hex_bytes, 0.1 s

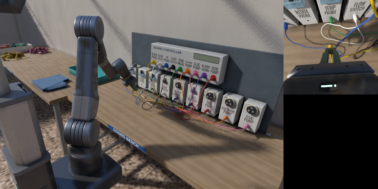R -38 516 1183, 40 83 39, 70 0 -72, 13. Base. Camera 615, 1 43 90, 100 -1 0

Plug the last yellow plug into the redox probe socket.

7F97C780C8067FF7F6FFC800800800
